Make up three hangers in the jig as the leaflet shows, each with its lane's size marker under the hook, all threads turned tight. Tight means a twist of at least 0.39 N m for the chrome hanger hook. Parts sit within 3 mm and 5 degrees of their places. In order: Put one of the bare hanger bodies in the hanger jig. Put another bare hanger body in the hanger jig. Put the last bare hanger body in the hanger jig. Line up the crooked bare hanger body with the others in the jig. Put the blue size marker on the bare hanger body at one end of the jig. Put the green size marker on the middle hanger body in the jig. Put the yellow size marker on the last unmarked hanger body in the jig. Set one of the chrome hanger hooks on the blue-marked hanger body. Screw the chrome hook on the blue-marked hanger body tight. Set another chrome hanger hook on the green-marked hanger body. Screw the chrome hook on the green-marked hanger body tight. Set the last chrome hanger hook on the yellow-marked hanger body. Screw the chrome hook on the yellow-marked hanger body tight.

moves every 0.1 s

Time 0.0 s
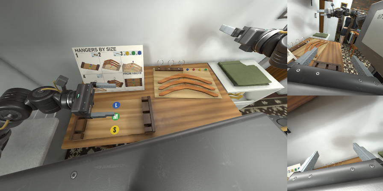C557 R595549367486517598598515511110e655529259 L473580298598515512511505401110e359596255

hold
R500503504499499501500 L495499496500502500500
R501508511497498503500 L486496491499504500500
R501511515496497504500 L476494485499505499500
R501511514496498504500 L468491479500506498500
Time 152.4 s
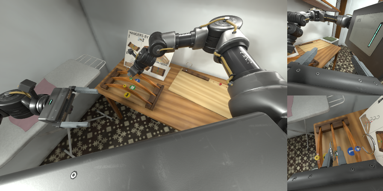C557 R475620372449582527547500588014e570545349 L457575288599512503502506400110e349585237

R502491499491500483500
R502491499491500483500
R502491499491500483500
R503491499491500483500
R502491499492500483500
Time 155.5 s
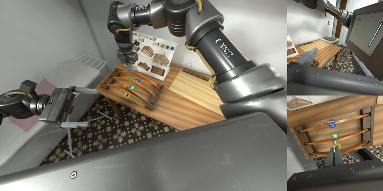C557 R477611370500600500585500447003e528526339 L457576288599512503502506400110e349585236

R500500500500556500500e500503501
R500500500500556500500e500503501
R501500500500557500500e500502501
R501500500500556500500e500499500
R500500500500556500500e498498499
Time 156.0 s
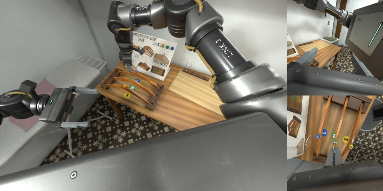C557 R477611371500600500496500400003e529526340 L457576288599512503502506400110e349585236

R500500499500556500500e498501500
R500500500500557500500e499501500
R501500500500557500500e500499500
R500500500500555500500
R500500500500553500500e501507502
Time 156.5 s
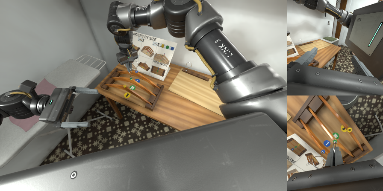C557 R477612370500600500413500451003e528527340 L457576288599512503502506400110e349585236

R500500500500534500500
R500500500500512500500
hold
hold
R501500500500499500540
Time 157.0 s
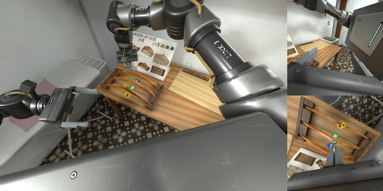C557 R477611371500600500402500479003e528528340 L457576288599512503502506400110e349585236

R501500500500498500540
R500500500500493500540
R500500500500485500540
R500500499500469500540
R500500499500453500528
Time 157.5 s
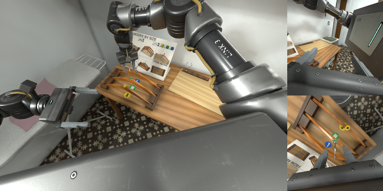C557 R477612370500600500415500448055e528527340 L457576288599512503502506400110e349585236

R500500500500446500500e498487495
R500499500500445500500
R501499500500444500500
R500500500500444500500
R500500500500444500500
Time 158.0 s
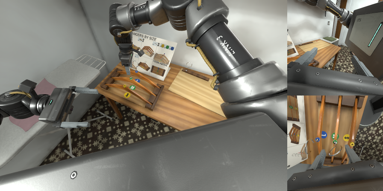C557 R476611370500600500501500400062e527521337 L457576288599512503502506400110e349585236

R500499500500444500500e499495498
R501500500500445500500e501500501
R500500500500444500500e500500500
R501500500500444500500e500500500
R500500500500444500500e501500500
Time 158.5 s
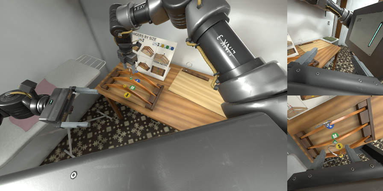C557 R477611370500600500586500449062e526519336 L457576288599512503502506400110e349585236

R500500500500445500500e501501501
R500500500500444500500e500500500
R500500500500445500500e501500500
R500500500500445500500e500500500
R500500500500444500500e500500500
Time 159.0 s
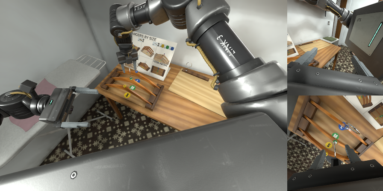C557 R477612370500600500588500547062e527520337 L457576288599512503502506400110e349585236

R501500500500443500500e500500500
R500500500500444500500e500500500
R500499500500444500500e501500500
R500500500500444500500e500500500
R501500500500445500500e500499500
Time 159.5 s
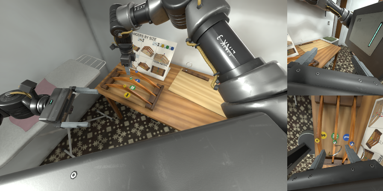C557 R477612371500600500504500600062e527520337 L457576288599512503502506400110e349585236

R500500500500445500500e500500500
R500500500500444500500e500501500
R500500500500444500500
R500499500500446500460
R500499500500455500460
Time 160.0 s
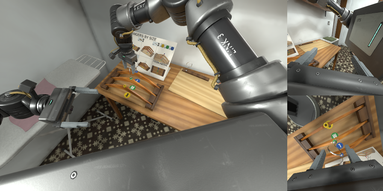C557 R477611371500600500418500557062e526517335 L457576288599512503502506400110e349585236

R501500499500467500460
R501500500500482500500
R500500500500493500460
R500500500500499500466
hold
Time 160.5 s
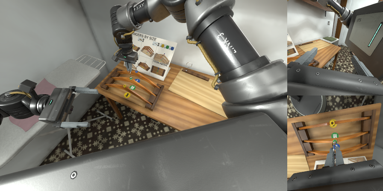C557 R477611370500600500407500536003e525515334 L457576288599512503502506400110e349585236

hold
R500500500500504500500
R500500500500519500500
R500500500500536500500
R500500500500548500500
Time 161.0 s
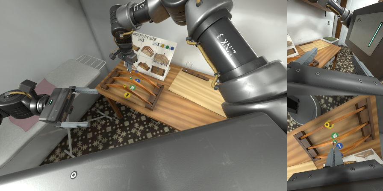C557 R477611371500600500426500567003e525517335 L457576288599512503502506400110e349585237

R500500500500555500500
R501500500500556500500
R500500500500556501500
R500500500500556500500
R500500500500556500500
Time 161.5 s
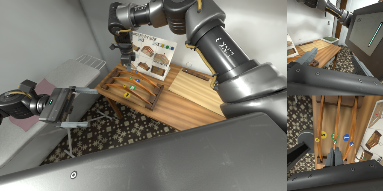C557 R476611371500600500520500598003e527524338 L457576288599512503502506400110e349585236

R500500499500556500500
R500500499500556500500e502504502
R500500500500556500500e500499500
R500500500500556500500e501500500
R500500500500556500500e500498499
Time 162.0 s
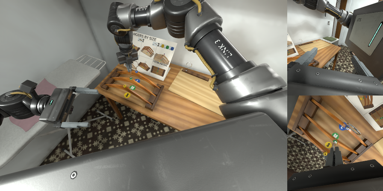C557 R477612371500600500595500532003e528527340 L457576288599512503502506400110e349585236

R500500500500556500500e500498499
R501500500500556500500e500499500
R501500500500557500500e501501501
R501500500500557500500e499499500
R500500500500557500500e499500500
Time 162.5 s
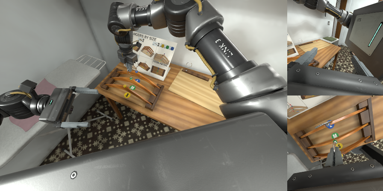C557 R477612370500600500575500434003e528526340 L457576288599512503502506400110e349585236

R500500500500556499500e499500499
R500500500500556500500e499501500
R501500500500556500500e500499500
R501500500500557500500e500499500
R500500500500557500500
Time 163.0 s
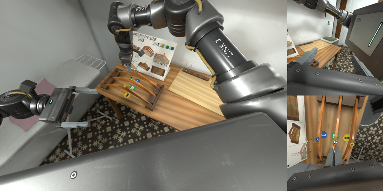C557 R477612371500600500482500402003e528526339 L457576288599512503502506400110e349585236

R500500500500556500500e498501500
R500500500500557500500e499498499
R500500499500556500500
R500500499500557500500e501506502
R501500500500553500500e500502501
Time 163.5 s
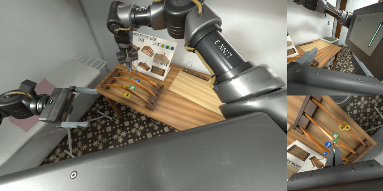C557 R477612370500600500406500466003e529528340 L457576288599512503502506400110e349585236

R500500500500533500500
R500500500500513500500
hold
hold
R500500500500499500540
R500500500500497500540
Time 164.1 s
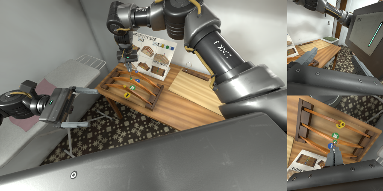C557 R477612371500600500401500485003e528528340 L457576288599512503502506400110e349585236

R500500500500493500540
R500500500500486500540
R500500500500469500540
R500500500500452500500e499486495
R501500499500445500500
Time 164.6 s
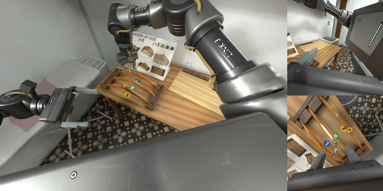C557 R477612371500600500424500435061e528525339 L457576288599512503502506400110e349585236

R501499499500444500500
R500499500500443500500
R500499501500444500500
R500500500500443500500e499496498
R500500499500444500500
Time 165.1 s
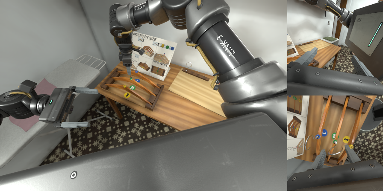C557 R477612370500600500518500402061e527520337 L457576288599512503502506400110e349585237

R501500500500444500500e500499500
R500499500500444500500e500502501
R500500500500443500500e500502501
R500501500500444500500e500500500
R500500500500445500500e500501501
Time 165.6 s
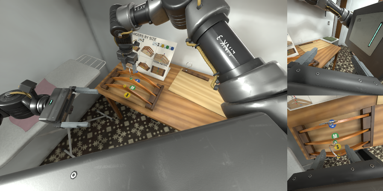C557 R477612370500600500594500466061e527520337 L457576288599512503502506400110e349585236

R500500500500444500500e500500500
R501500500500444500500e500500500
R501500500500443500500e500500500
R500499500500444500500e500500500
R500500500500444500500e500500500
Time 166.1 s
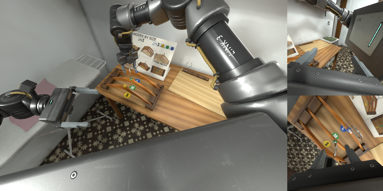C557 R477612370500600500578500563061e526520337 L457576288599512503502506400110e349585236

R500500500500444500500e500500500
R500500500500443500500e501500500
R500500500500443500500e501500500
R500500500500444500500e501500500
R501500500500444500500e500499500
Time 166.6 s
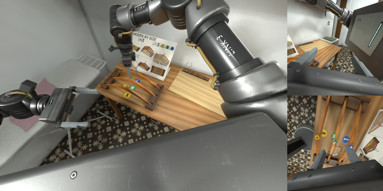C557 R477612371500600500484500599061e526520337 L457576288599512503502506400110e349585236

R501500500500444500500e500498499
R500499500500444500500e499498499
R500499500500445500460
R500499500500455500460
R500500499500466500460
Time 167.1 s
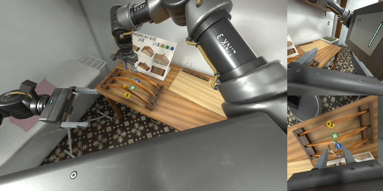C557 R477612371500600500411500546037e526517335 L457576288599512503502506400110e349585236

R500500499500482500460
R500500500500494500470
hold
hold
hold
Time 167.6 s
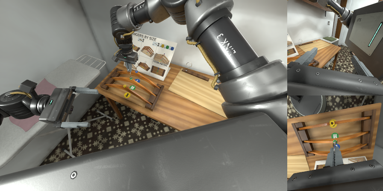C557 R477612370500600500407500537003e525516335 L457576288599512503502506400110e349585236

R500500500500503500500
R500500500500519500500
R500500500500537500500
R501500500500548500500
R501500500500554500500
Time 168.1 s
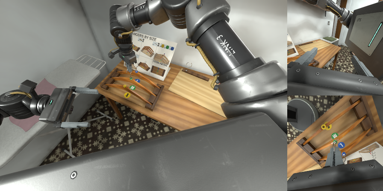C557 R477612370500600500441500581003e526519336 L457576288599512503502506400110e349585236

R501500500500556500500
R500500500500556500500
R500500500500556500500
R500500500500556500500
R500500500500557500500e504508503
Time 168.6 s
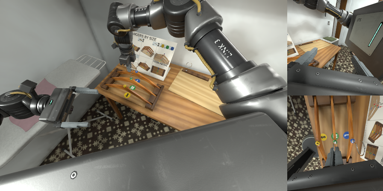C557 R477612370500600500540500592003e528526339 L457576288599512503502506400110e349585236

R500500500500556500500e502500500
R500500500500556500500e501497499
R500500500501557500500e501500500
R500500500501557500500e501501501
R500500500500557500500e501500500
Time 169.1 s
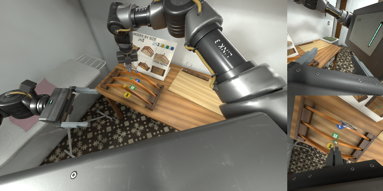C557 R477612371500600500599500512003e528527340 L457576288599512503502506400110e349585236

R501500500500556500500e500499500
R501500500500556500500e500500500
R500500500500557500500e500500500
R500500500500556500500e499501500
R500500500500556500500e500500500
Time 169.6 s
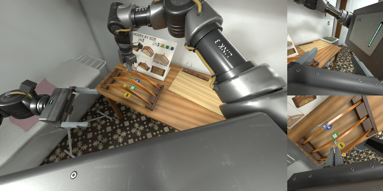C557 R477612371500600500561500420003e528527340 L457576288599512503502506400110e349585236

R500500500500556500500e501500500
R500500500500556500500e499500500
R500500499500557500500e499500500
R500500499500557500500e499501500
R500500500500556500500e499501500
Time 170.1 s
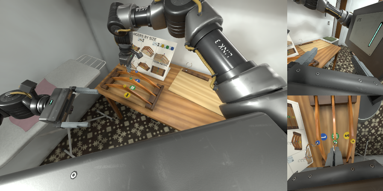C557 R477612370500600500462500407003e528527340 L457576288599512503502506400110e349585236

R501500500500556500500e499500500
R500500500500557500500e500501500
R500500500500557500500e500502500
R500500500500552500500
R500500500500534500500
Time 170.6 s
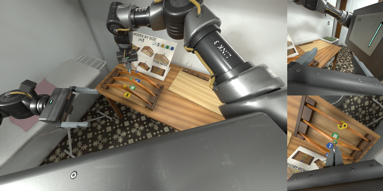C557 R477612370500600500402500480003e528528340 L457576288599512503502506400110e349585237

hold
R501500500500502501500
hold
R500500500500500500500
hold
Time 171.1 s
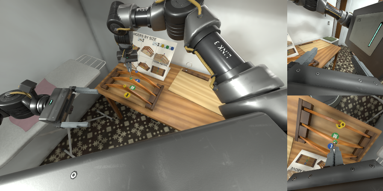C557 R477612371500600500401500485003e528529340 L457576288599512503502506400110e349585236

hold
R500500500500499500540
R500500500500497500540
R500500500500493500540
R500500500500485500540
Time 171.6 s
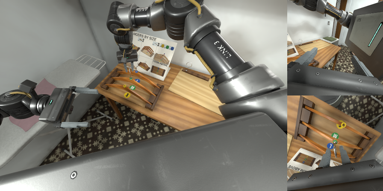C557 R476612371500600500403500477036e528529340 L457576288599512503502506400110e349585236

R501500500500469500533e498490497
R501500499500453500500
R500499499500446500500
R500499500500443500500
R500500501500443500500
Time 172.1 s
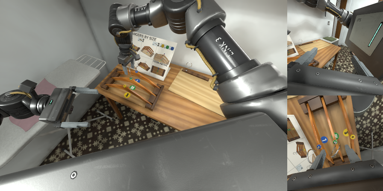C557 R477612371500600500457500410061e527523338 L457576288599512503502506400110e349585237

R500500500500444500500
R500500500500444500500
R501499500500445500500e499496498
R501500499500444500500e501501501
R500500500500444500500e503503502
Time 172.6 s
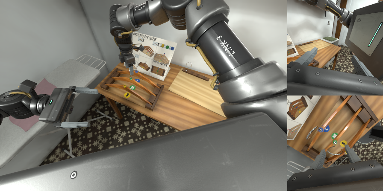C557 R477612370500600500556500417061e527520337 L457576288599512503502506400110e349585237

R501500501500444500500
R501500500500444500500e500498499
R500500499500444500500e500500500
R500500500500444500500e500502501
R500500500500445500500e500502501
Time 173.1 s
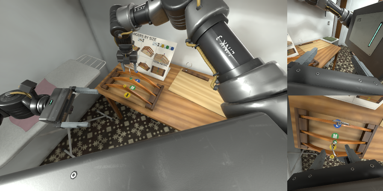C557 R477612371500600500600500506061e526520337 L457576288599512503502506400110e349585237

R500500500500444500500e501500500
R500500500500443500500e500498499
R500499500500444500500e500500500
R500500500500443500500e501500500
R501500500500444500500e501499500
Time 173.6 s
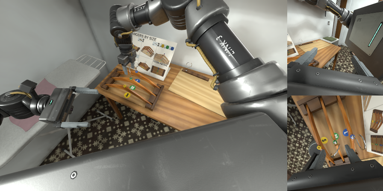C557 R477612371500600500545500589061e526520337 L457576288599512503502506400110e349585236

R501500500500444500500e500499500
R500500500500444500500e501502501
R500500500500443500500
R500500500500443500500e499498499
R500499500500444500500e499500500
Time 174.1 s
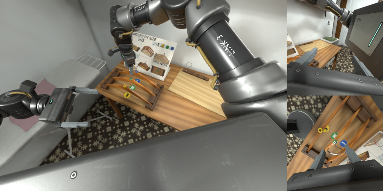C557 R477612370500600500446500584061e526519337 L457576288599512503502506400110e349585236

R500500500500446500460
R500500500500454500460
R500499500500467500460
R500499499499482500460
R501500500500494500468
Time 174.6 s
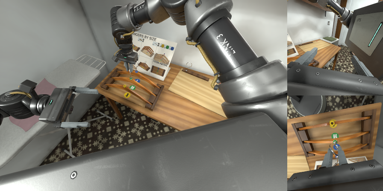C557 R477612371500600500407500537011e525517335 L457576288599512503502506400110e349585237

hold
hold
hold
R500500500500503500500
R500500499500519500500
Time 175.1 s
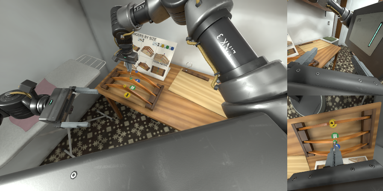C557 R477612371500600500409500541003e525517335 L457576288599512503502506400110e349585236

R500500500500537500500
R500500500500549500500
R500500500500554500500
R501500500500555500500
R501500500500557500500
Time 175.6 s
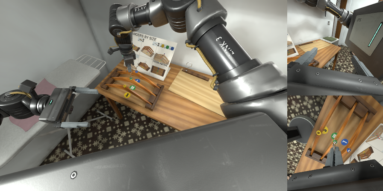C557 R477612371500600500479500598003e527522338 L457576288599512503502506400110e349585236

R500500500500557500500
R500500500500556500500
R500500500500555500500e503508503
R500500500500555500500e503502501
R500500499500556500500e502499500
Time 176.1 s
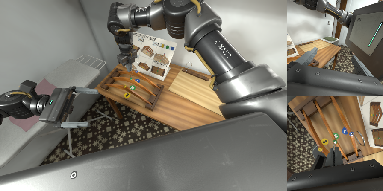C557 R477612371500600500573500568003e528527340 L457576288599512503502506400110e349585236

R500500499500557500500e500497499
R500500500500557500500e501500500
R500500500500556500500e500500500
R501500500500556500500e500499500
R500500500500556500500e500500500
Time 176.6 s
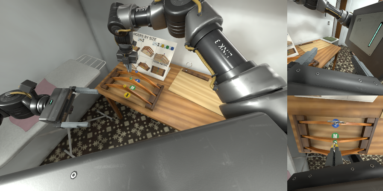C557 R477612370500600500595500470003e528527340 L457576288599512503502506400110e349585236

R501500500500557500500e499500500
R500500500500556499500e498500499
R500500500500557499500e499499499
R500500500500556500500e500499500
R501500500500557500500e501499500
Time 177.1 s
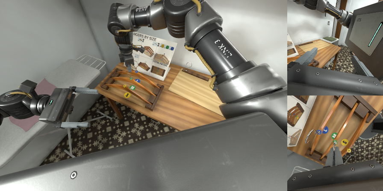C557 R477612371500600500523500403003e528527340 L457576288599512503502506400110e349585236

R501500500500557500500e499500500
R501500500500556500500e500502501
R500501500500556500500e500503501
R500501500500556500500e499501500
R500501499500557500500e500500500
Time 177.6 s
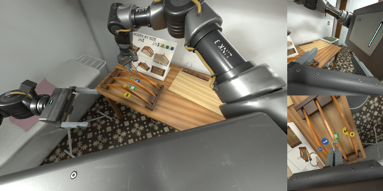C557 R477612371500600500428500431003e528527340 L457576288599512503502506400110e349585237

R500501500500557500500
R500501500500553500500e501507502
R500500500500533500500
R500500500500512500500
hold
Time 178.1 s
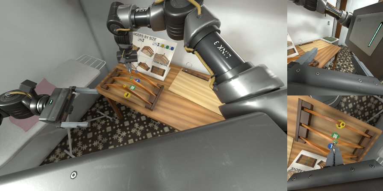C557 R477612370500600500401500486003e528529340 L457576288599512503502506400110e349585236

hold
R500500500500499500540
R500500500500497500540
R500500500500492500540
R500500500500486500540
R500500500500469500500
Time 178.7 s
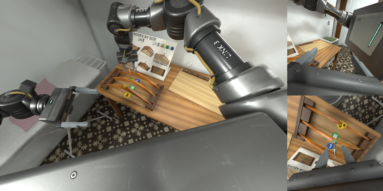C557 R477613370500600500403500474050e528528340 L457576288599512503502506400110e349585236

R500500500500453500500
R501500500500445500500
R501500500500444500500e498486495
R500499500500444500500
R500499500500444500500
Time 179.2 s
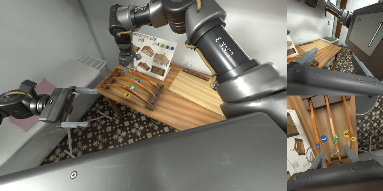C557 R477612371500600500466500406061e527522338 L457576288599512503502506400110e349585236

R500500499500444500500
R501500500500444500500e500497499
R501499500500444500500e501501501
R500500501500444500500
R500500500500444500500e500500500
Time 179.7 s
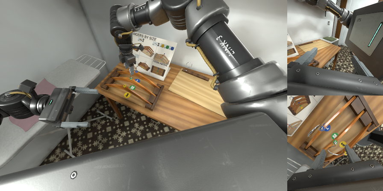C557 R477612371500600500564500423061e526520336 L457576288599512503502506400110e349585236

R500500499500444500500e501501501
R501500500500444500500e501501501
R500500500500443500500e500500500
R500500500500443500500e501502501
R500500500500444500500
